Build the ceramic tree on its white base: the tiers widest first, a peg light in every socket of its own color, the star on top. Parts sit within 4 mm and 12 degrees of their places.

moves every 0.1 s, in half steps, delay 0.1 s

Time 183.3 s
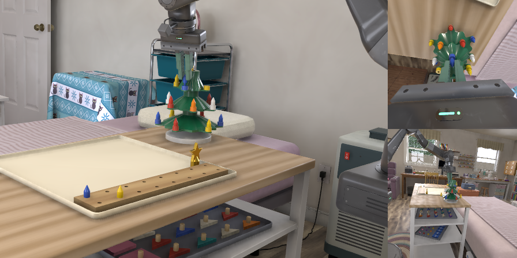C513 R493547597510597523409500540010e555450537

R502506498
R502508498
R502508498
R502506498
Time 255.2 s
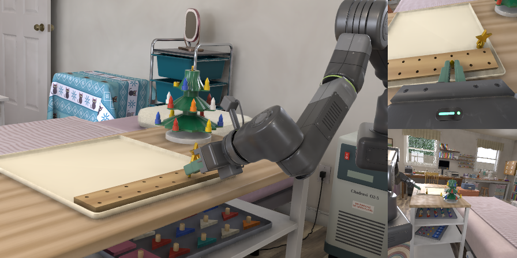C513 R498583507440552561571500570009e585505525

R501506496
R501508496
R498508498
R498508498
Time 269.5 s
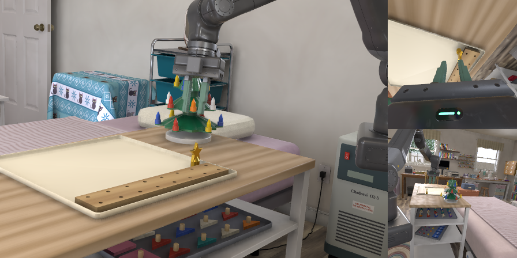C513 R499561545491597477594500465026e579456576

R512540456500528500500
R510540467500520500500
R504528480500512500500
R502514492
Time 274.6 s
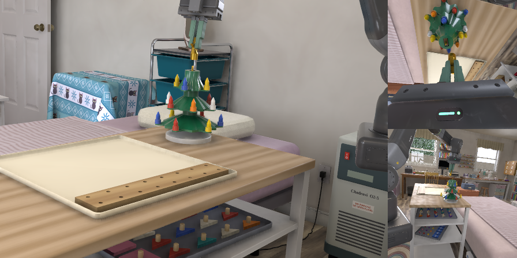C513 R498526602489597478590500457006e591441604

R498508516
hold
hold
R503502497
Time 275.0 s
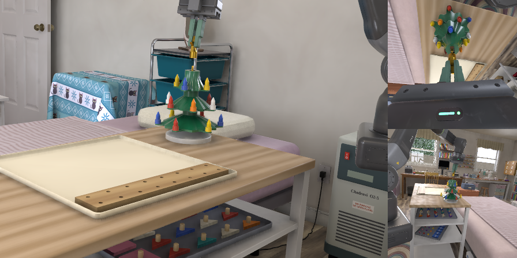C513 R497527607489597477591500458006e590441606

hold
R501506496
R499510496
R501514496
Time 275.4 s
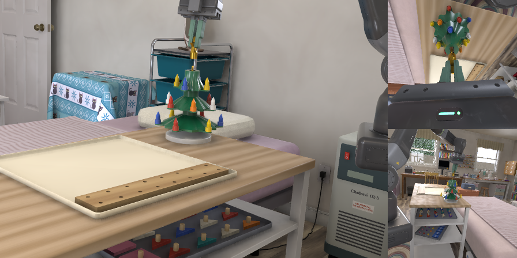C513 R497527607489597477591500458006e590441606

R501514496
R501512496
R501512496
R501512496
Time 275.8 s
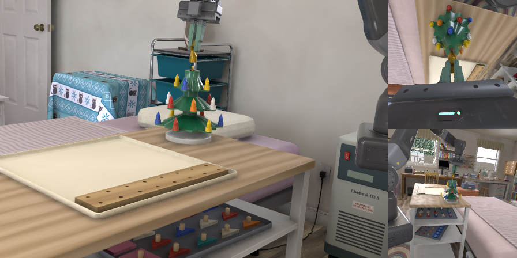C513 R497530607489597477591500458006e590442606

R500512498
R500512498
R500514498
R501512496
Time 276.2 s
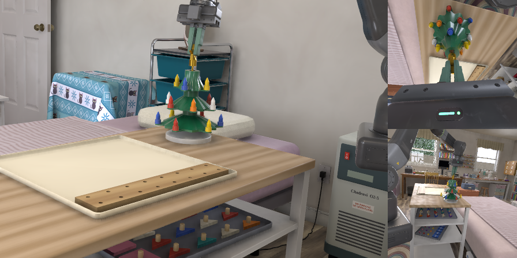C513 R497533607489597477591500458006e589442606

R501512496
R503510497
R502508498
R500506498
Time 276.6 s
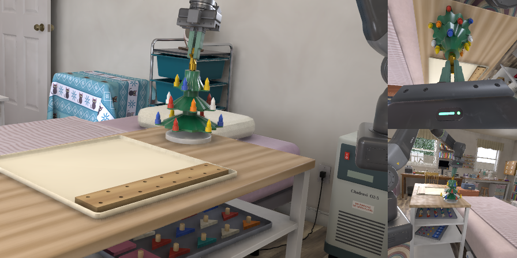C513 R497535607489597477591500458006e588443606

hold
hold
R501502496500500500533
hold
hold
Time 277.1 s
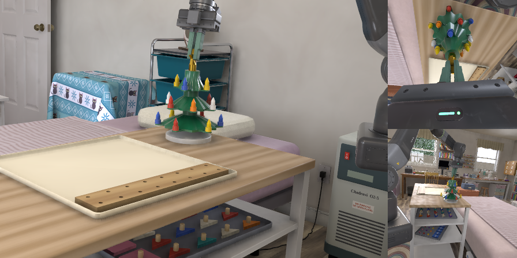C513 R497535607489597477591500458006e588443606

hold
R502500498
R502492500
R503478503
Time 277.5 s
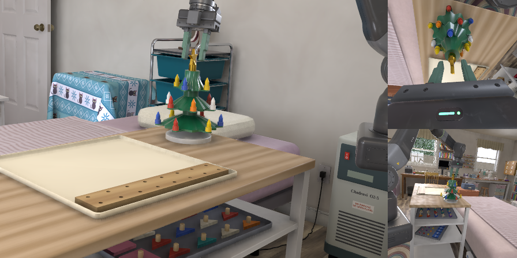C513 R497535607490597477591500458039e588443606

R506460508
R508444510
R508434512
R508434512
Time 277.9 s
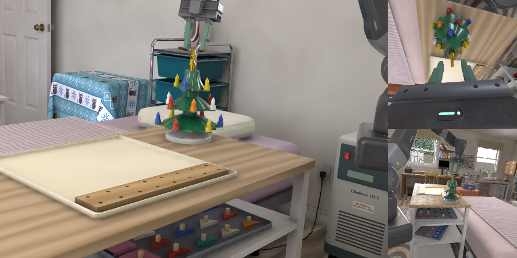C513 R498527609489597477591500458039e591441607

R508446510
R505462507
R503480503
hold
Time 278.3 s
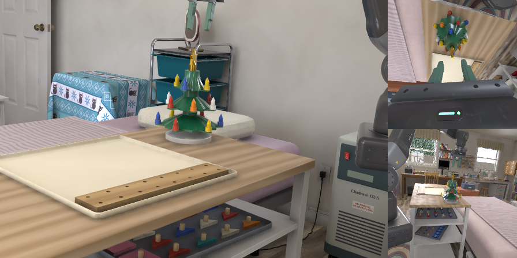C513 R500514612489597477591500458039e595439608

R501500496
hold
hold
hold
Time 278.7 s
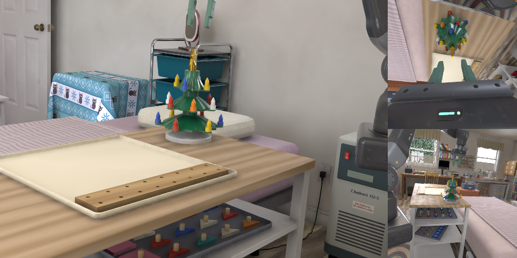C513 R499513612489597477591500458039e595439608

hold
hold
hold
hold
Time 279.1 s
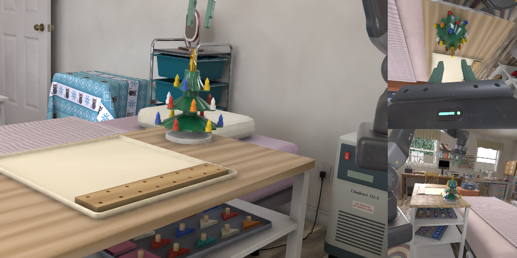C513 R500513612489597477591500458039e595439608

done
